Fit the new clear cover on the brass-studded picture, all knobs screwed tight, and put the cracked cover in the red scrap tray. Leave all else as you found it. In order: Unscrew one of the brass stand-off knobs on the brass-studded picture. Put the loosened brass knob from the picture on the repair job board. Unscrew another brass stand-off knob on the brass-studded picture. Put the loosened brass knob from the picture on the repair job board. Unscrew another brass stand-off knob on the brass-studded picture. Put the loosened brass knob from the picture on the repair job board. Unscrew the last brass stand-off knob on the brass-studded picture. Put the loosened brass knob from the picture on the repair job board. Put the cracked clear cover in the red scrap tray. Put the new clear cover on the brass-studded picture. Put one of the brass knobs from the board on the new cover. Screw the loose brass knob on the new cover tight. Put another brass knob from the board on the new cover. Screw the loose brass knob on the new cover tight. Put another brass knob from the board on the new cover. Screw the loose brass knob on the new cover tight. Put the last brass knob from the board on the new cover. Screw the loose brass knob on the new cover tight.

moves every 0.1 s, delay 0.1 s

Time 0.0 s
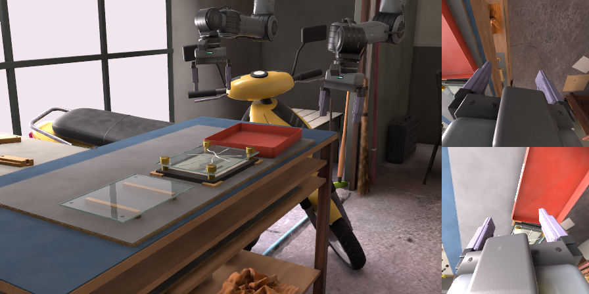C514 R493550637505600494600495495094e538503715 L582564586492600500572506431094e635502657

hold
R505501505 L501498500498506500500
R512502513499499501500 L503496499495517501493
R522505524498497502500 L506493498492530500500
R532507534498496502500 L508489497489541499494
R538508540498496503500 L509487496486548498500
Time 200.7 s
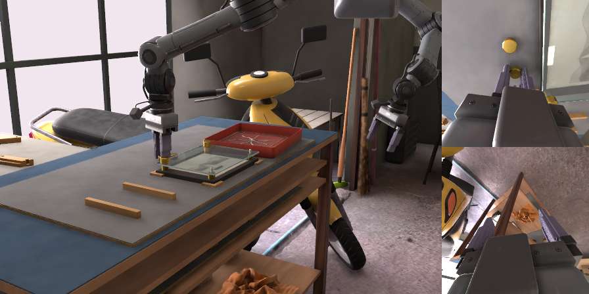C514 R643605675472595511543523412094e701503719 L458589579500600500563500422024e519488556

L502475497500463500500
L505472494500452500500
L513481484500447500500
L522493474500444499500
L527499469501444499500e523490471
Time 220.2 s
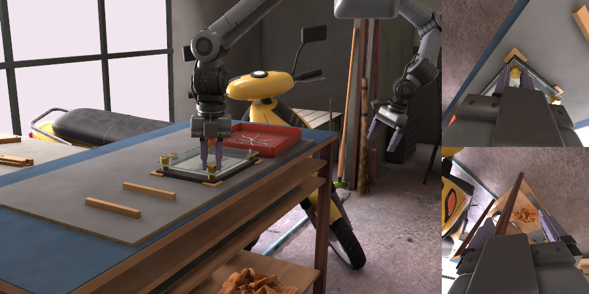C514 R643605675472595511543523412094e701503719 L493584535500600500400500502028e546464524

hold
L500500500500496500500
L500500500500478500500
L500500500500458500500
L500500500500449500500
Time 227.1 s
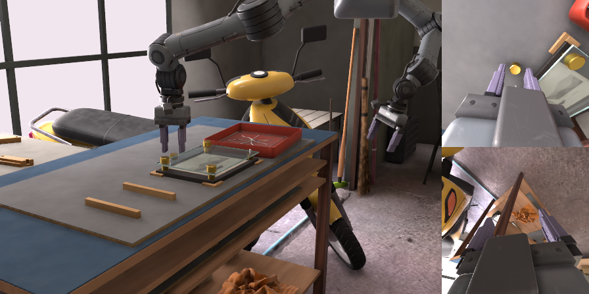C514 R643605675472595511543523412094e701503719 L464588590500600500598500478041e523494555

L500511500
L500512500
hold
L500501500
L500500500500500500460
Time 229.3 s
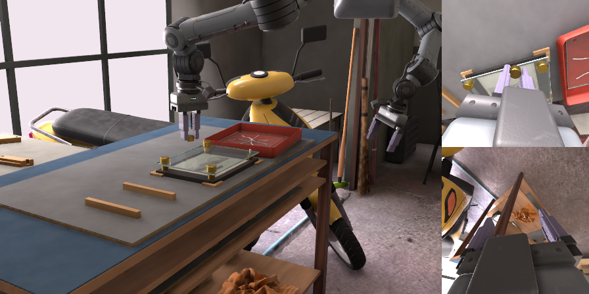C514 R643605675472595511543523412094e701503719 L480578586500600500581501558023e531487541

L554501490501451499500e524473473
L554500489501451499500e522471477
L552500490500452500500
L549501491500455500500
L534505494501465500500
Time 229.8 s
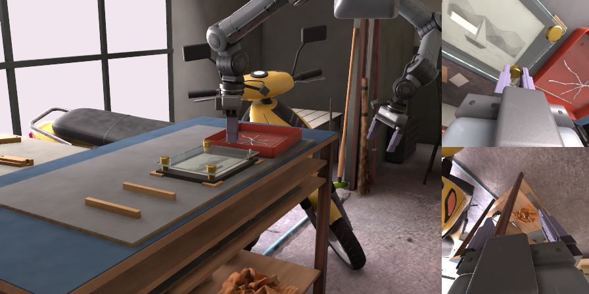C514 R643606675472595511543523412094e701503719 L510578580500600500503500600023e544472526

L517509496501476500500
L506508498500487499500
L501504500
hold
L499500500
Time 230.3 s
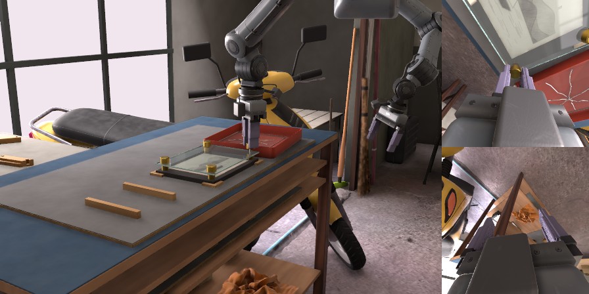C514 R643605675472595511543523412094e701503719 L520581578500600500464500593023e546468524

hold
hold
L500502500
L500505500
L500506500
L500505500
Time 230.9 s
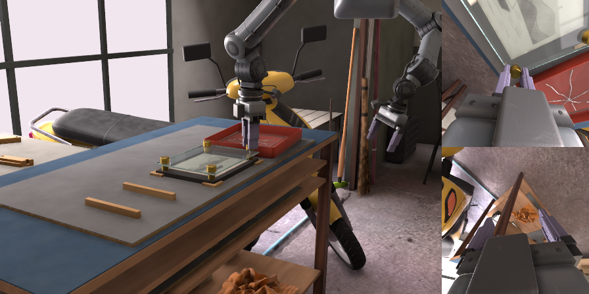C514 R643605675472595511543523412094e701503719 L519582578500600500464500593023e546469525

hold
hold
L500501500500524501500
L500501500500548501500
L500501500500555500500
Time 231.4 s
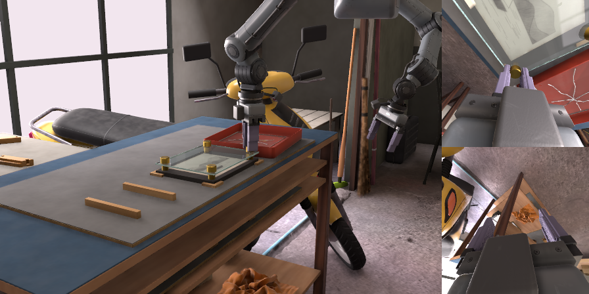C514 R643605675472595511543523412094e701503719 L519583578500600500478500598023e546469525

L500501500500555500500
L500501500500556500500
L500501500500556500500
L500501500500556500500
L500501500500556500500
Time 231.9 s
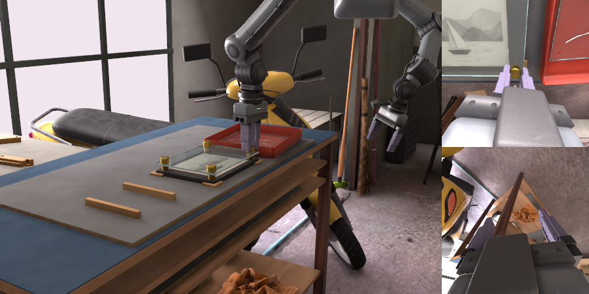C514 R643605675472595511543523412094e701503719 L519583578500600500574500567023e546469525

L500501500500556500500
L500501500500556500500
L500501500500556500500
L500501500500556500500
L500501500500556500500
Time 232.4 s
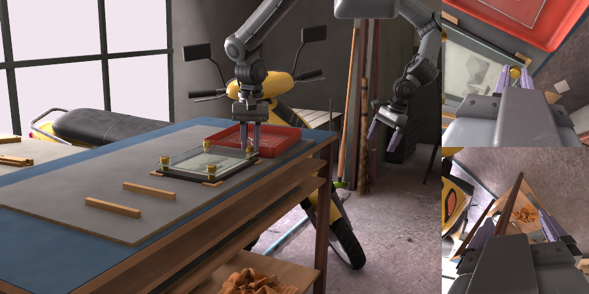C514 R643605675472595511543523412094e701503719 L519583578500600500594500467023e546469525

L500501500500556500500
L500501500500556500500
L500501500500556500500
L501501500500556500500
L501501500500555500500
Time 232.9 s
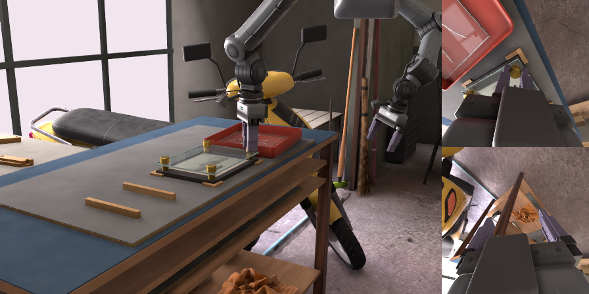C514 R643605675472595511543523412094e701503719 L519583578500600500516500401023e546469525

L501501500500555500500
L500501500500556500500
L500501500500556500500
L500501500500556500500
L500501500500556500500
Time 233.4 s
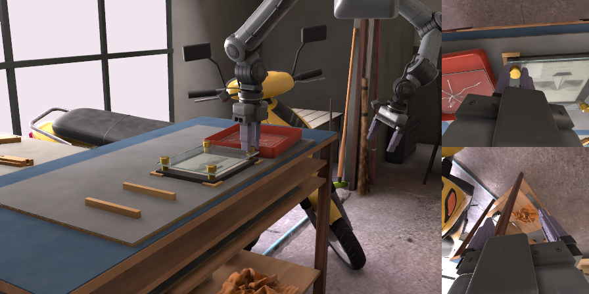C514 R643605675472595511543523412094e701503719 L519584578500600500422500438023e546469525

L500501500500556500500
L500501500500556500500
L500501500500552500510
L500501500500532500509
hold
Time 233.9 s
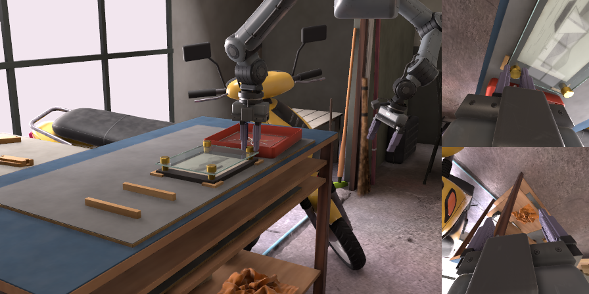C514 R643605675472595511543523412094e701503719 L519584578500600500407500537023e545469525

hold
L500501500500500500500
hold
L500500499500496500500
L500500500500476500500
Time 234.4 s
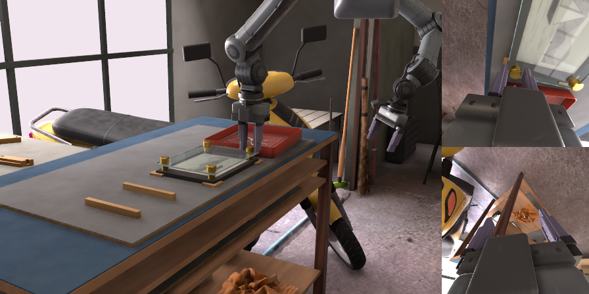C514 R643605675472595511543523412094e701503719 L519584578500600500411500546032e545469525

L500500500500454500500
L500500500500445500500
L500500500500444500500
L500500500500444500500
L500500500500444500500
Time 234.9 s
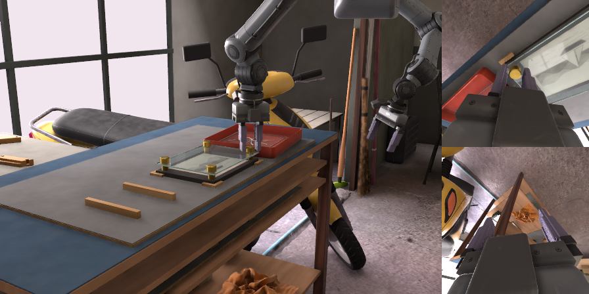C514 R643605675472595511543523412094e701503719 L519584578500600500405500469032e546469525

L500500500500443500500
L500500500500443500500
L500500500500444500500
L500500500500444500500
L500499500500443500500
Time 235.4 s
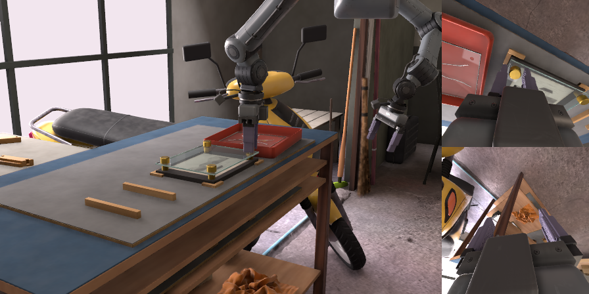C514 R643605675472595511543523412094e701503719 L519584578500600500483500402032e546469525

L500499500500444500500
L500500500500444500500
L500500500500443500500
L500500500500443500500
L500500500500444500500
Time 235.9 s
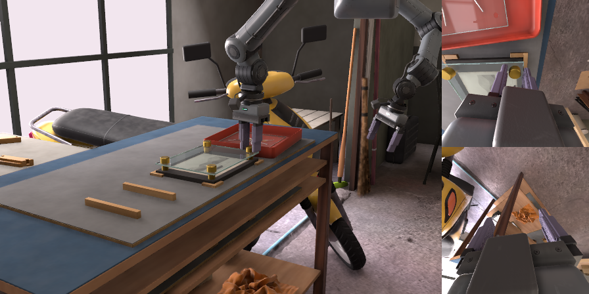C514 R643605675472595511543523412094e701503719 L519584578500600500579500439032e546469525

L500500500500444500500
L500500500500444499500
L500500500500444499500
L500500500500444500500
L500500500500443500500
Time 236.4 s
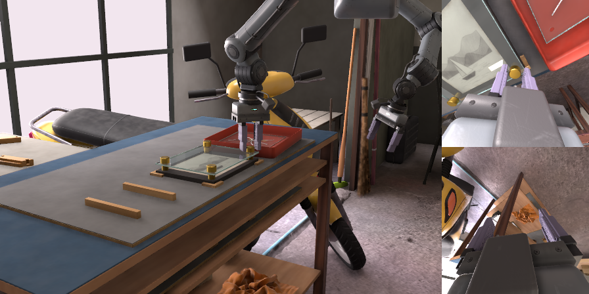C514 R643605675472595511543523412094e701503719 L519584578500600500591500540032e546470525

L500500500500443500500
L500500500500444500500
L500500500500444500500
L500500500500444500500e498498501
L500500500500447500468
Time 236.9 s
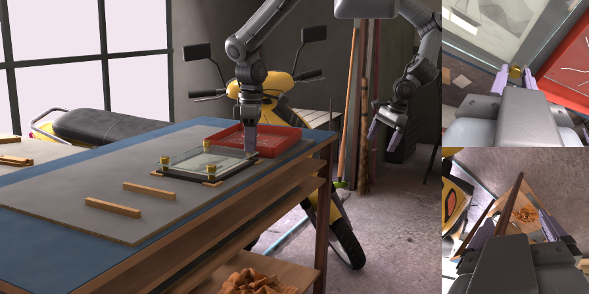C514 R643605675472595511543523412094e701503719 L519584578500600500507500600032e547470524

L499499500500467500500
hold
L500500500
L500500500500500500500
hold
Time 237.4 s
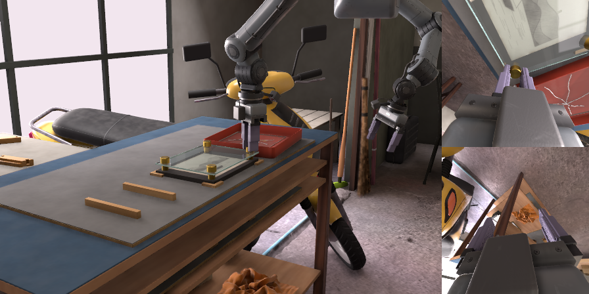C514 R643605675472595511543523412094e701503719 L519583578500600500458500591023e546469525

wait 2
L500500500500524500500
L500500500500548500500
L500500500500556500500
L500500500500557500500
L500500500500556500500
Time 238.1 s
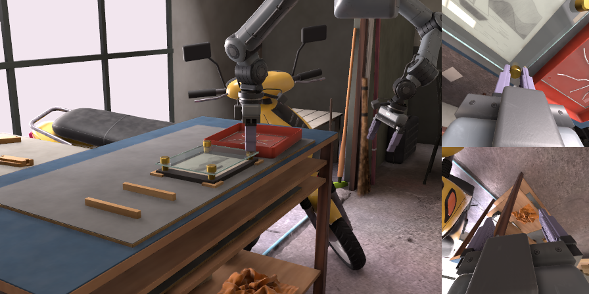C514 R643605675472595511543523412094e701503719 L519583578500600500514500599023e546469525

L500500500500556500500
L500500500500556500500
L500500500500556500500
L500500500500557500500
L500500500500557500500
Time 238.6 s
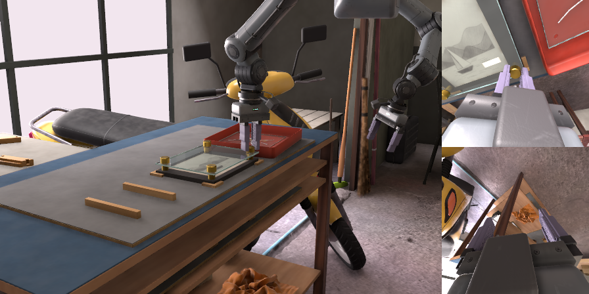C514 R643605675472595511543523412094e701503719 L519584578500600500594500535023e546469525

L500500500500556500500
L500500500500556500500
L500500500500556500500
L500500500500557500500
L500500500500557500500
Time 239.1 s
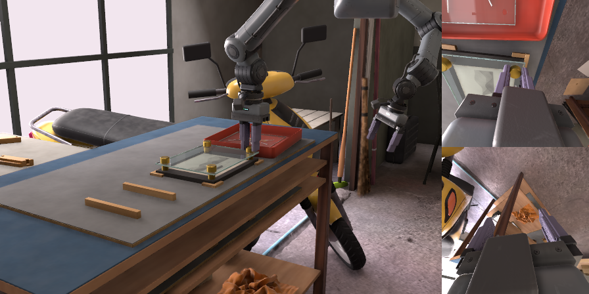C514 R643605675472595511543523412094e701503719 L519584578500600500575500434023e546469525

L500500500500556500500
L500500500500556500500
L500500500500556500500
L500500500500556500500
L500500500500557500500
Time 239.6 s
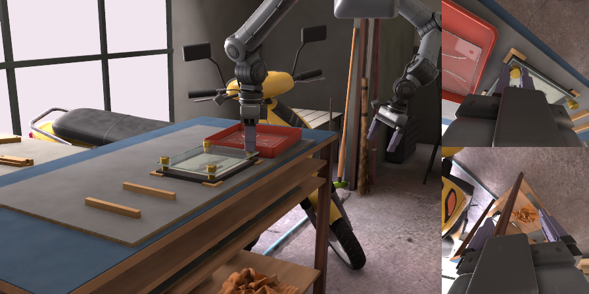C514 R643605675472595511543523412094e701503719 L519584578500600500477500403023e546469525

L500500500500557500500
L500500500500556500500
L500500500500556500500
L500500500500557500500
L500500500500557500500
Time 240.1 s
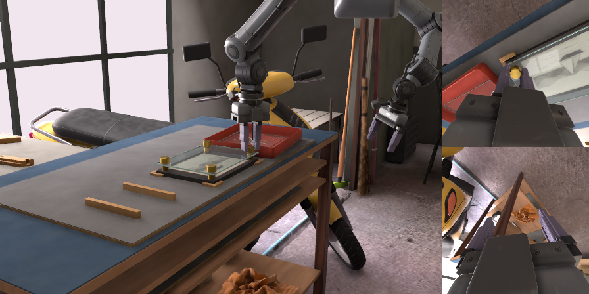C514 R643605675472595511543523412094e701503719 L519584578500600500403500475023e546469525

L500500500500552500510
L500500500500532500508
L500500500500511500500
hold
L500500500500496500500
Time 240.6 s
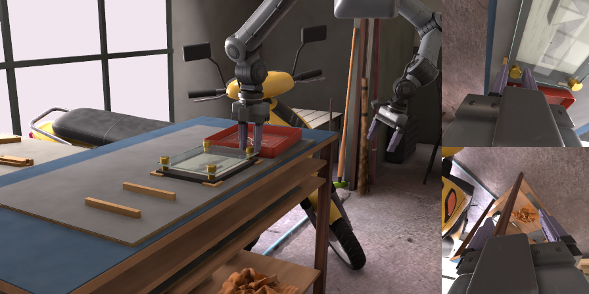C514 R643605675472595511543523412094e701503719 L519584578500600500411500546033e546469525

L500500500500476500500
L500500500500455500500
L501500500500445500500
L500500500500444500500
L500500500500444500500
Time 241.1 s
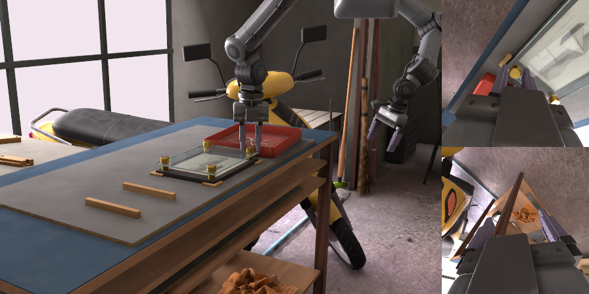C514 R643605675472595511543523412094e701503719 L519584578500600500401500490031e546469525

L500500500500443500500
L500500500500443500500
L500500500500444500500
L500500500500444500500
L500500500500443500500
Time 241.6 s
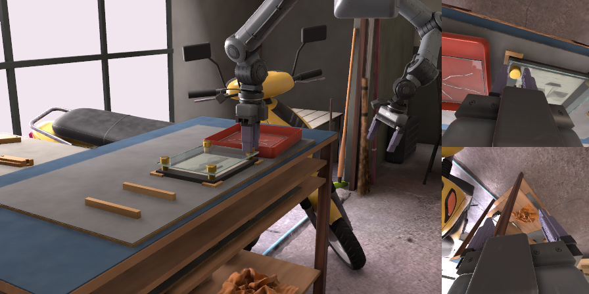C514 R643605675472595511543523412094e701503719 L519584578500600500462500407031e546469525

L500500500500443500500
L500500500500444500500
L500500500500444500500
L500500500500443500500
L500500500500443500500
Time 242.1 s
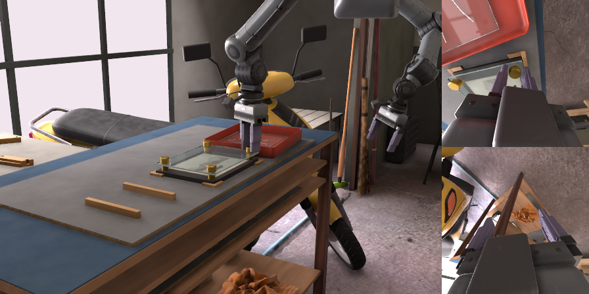C514 R643605675472595511543523412094e701503719 L519584578500600500572500431031e546469525

L500500500500444500500
L500500500500444500500
L500500500500443500500
L500500500500444500500
L500500500500444500500
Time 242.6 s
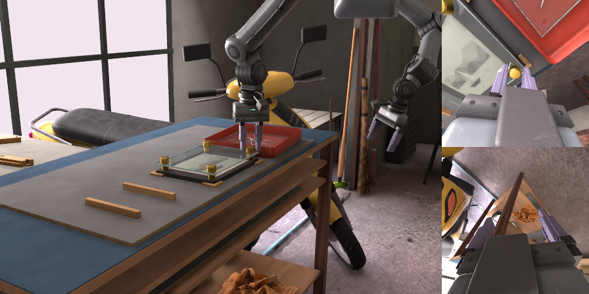C514 R643605675472595511543523412094e701503719 L519584578500600500598500521031e546470525

L500500500500444500500e498498500
L500500500500443500500
L499499500500443500500
L501500500501444499500
L500501500501444500500
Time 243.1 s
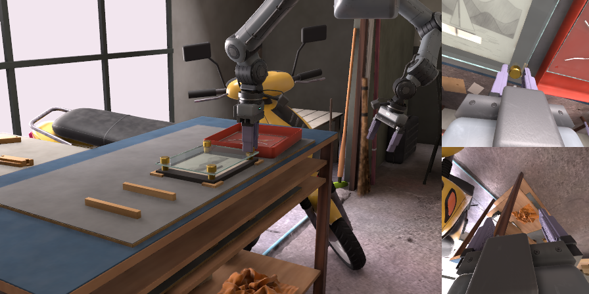C514 R643605675472595511543523412094e701503719 L519584578500600500528500596031e546469525

L499500500500447500469
L500500500500467500500
L500500500500489500500
hold
L500500500
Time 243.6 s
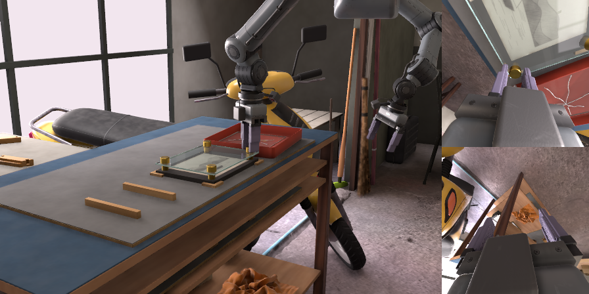C514 R643605675472595511543523412094e701503719 L519584578500600500457500590031e546470525

hold
hold
hold
L500500500500524500500
L500500500500548500500
L500500500500556500500
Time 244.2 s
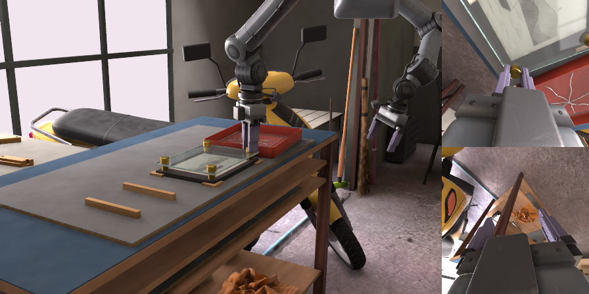C514 R643605675472595511543523412094e701503719 L519584578500600500471500596024e546469525

L500500500500556500500
L500500500500557500500
L500500500500557500500
L500500500500556500500
L500500500500556500500
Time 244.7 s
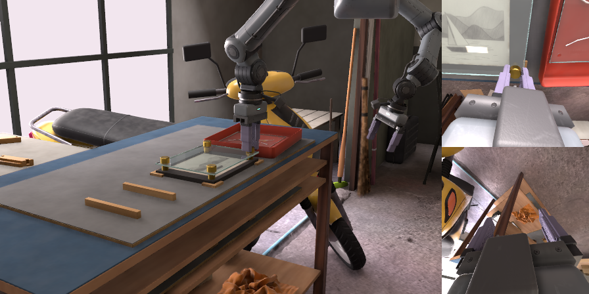C514 R643605675472595511543523412094e701503719 L519584578500600500571500571024e546470525

L500500500500556500500
L500500500500557500500
L500500500500557500500
L500500500500556500500
L500500500500556500500
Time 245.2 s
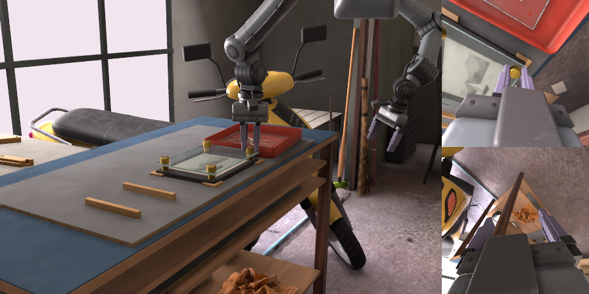C514 R643605675472595511543523412094e701503719 L519584578500600500596500471024e546470525

L500500500500556500500
L500500500500557500500
L500500500500557500500
L500500500500556500500
L500500500500556500500
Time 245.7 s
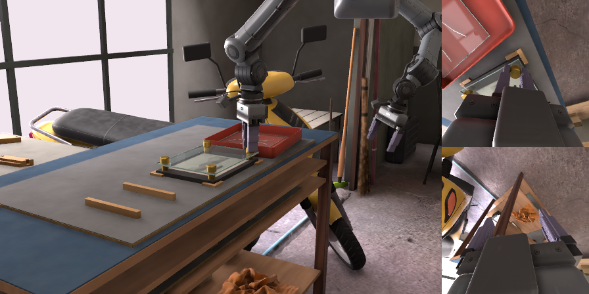C514 R643605675472595511543523412094e701503719 L519584578500600500519500402024e546470525

L500500500500556500500
L500500500500557500500
L500500500500557500500
L500500500500556500500
L500500500500556500500
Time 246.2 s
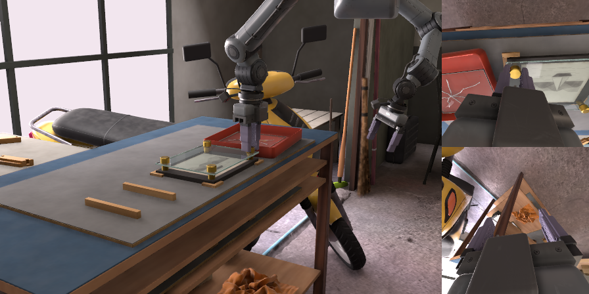C514 R643605675472595511543523412094e701503719 L519584578500600500422500437024e546469525

L500500500500557500500
L500500500500557500500
L500500500500552500510
L500500500500532500508
L500500500500511500500
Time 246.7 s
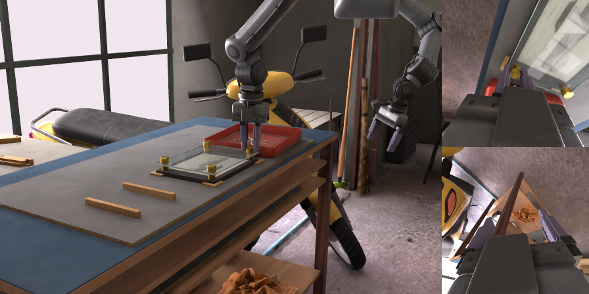C514 R643605675472595511543523412094e701503719 L519584578500600500407500537024e546469525

hold
hold
hold
L500500500500497500500
L500500500500478500500
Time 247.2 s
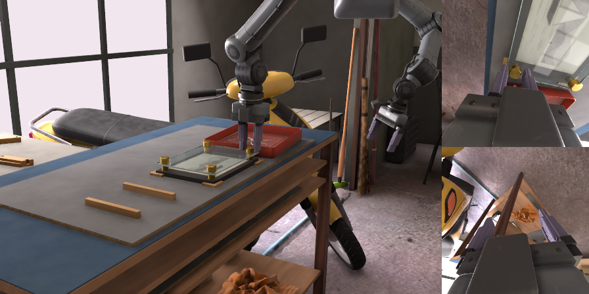C514 R643605675472595511543523412094e701503719 L519584578500600500411500545032e546469525

L501500500500458500500
L501500500500449500500
L500500500500448500500
L499500500500448500500
L499500500500448500500
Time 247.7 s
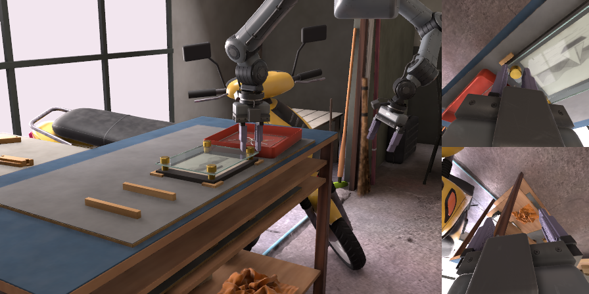C514 R643605675472595511543523412094e701503719 L519584578500600500403500474032e546469525

L500500500500448500500
L500500500500448500500
L500500500500448500500
L500500500500448500500
L500500500500448500500
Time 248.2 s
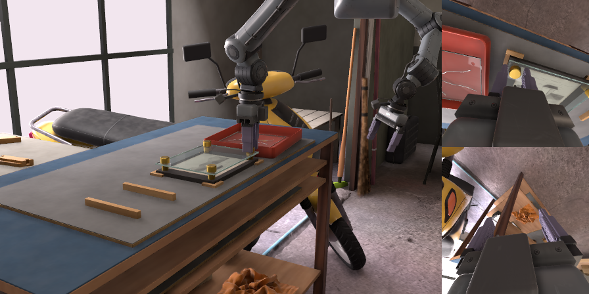C514 R643605675472595511543523412094e701503719 L519584578500600500469500405032e546470525

L500500500500448500500
L500500500500448500500
L500500500500452500468
L500500500500470500500
hold
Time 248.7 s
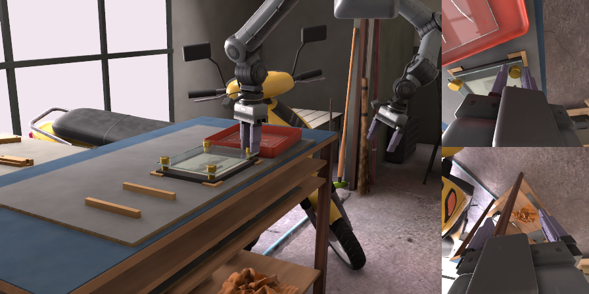C514 R643605675472595511543523412094e701503719 L519584578500600500561500421032e546470525

hold
L500500500500500500500
hold
hold
hold
L500500500500523500500
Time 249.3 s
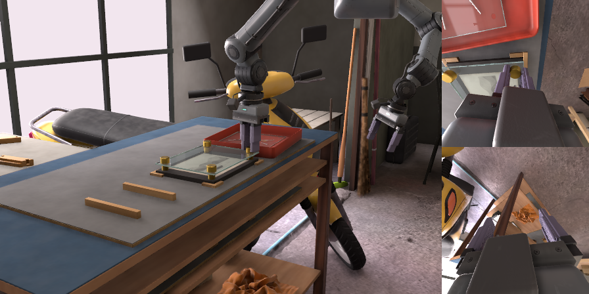C514 R643605675472595511543523412094e701503719 L519584578500600500568500427024e546470525

L500500500500545500500
L500500500500552500500
L500500500500553500500
L500500500500554500500
L500500500500553500500
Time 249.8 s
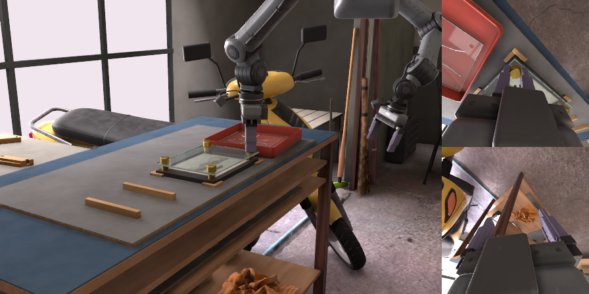C514 R643605675472595511543523412094e701503719 L519584578500600500490500400024e546470525

L500500500500553500500
L500500500500553500500
L500500500500554500500
L500500500500555500500
L500500500500555500500
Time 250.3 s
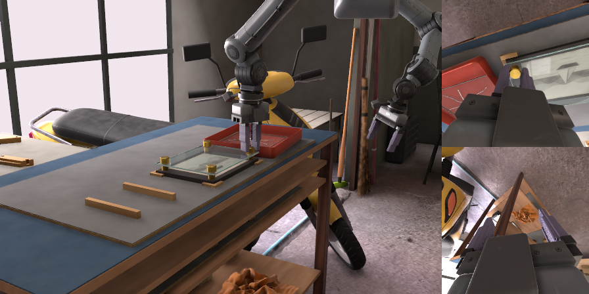C514 R643605675472595511543523412094e701503719 L519584578500600500411500455025e546470525

L500500500500551500500
L500500500500537500500
L500500500500521500500
hold
L500500500500503500500
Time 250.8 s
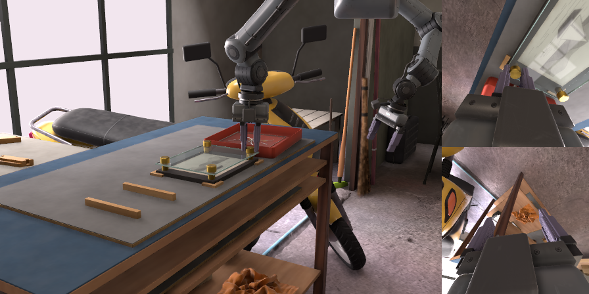C514 R643605675472595511543523412094e701503719 L519584578500600500402500519024e546470525

hold
hold
L500500500500501500514
hold
hold
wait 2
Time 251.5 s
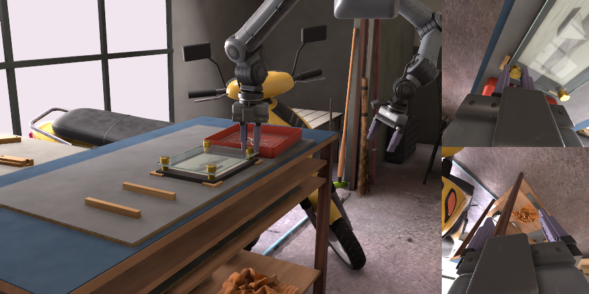C514 R643605675472595511543523412094e701503719 L519584578500600500402500520032e546470525

hold
L500495500
L500485500
L497477494498498504506
L492473483492493511500
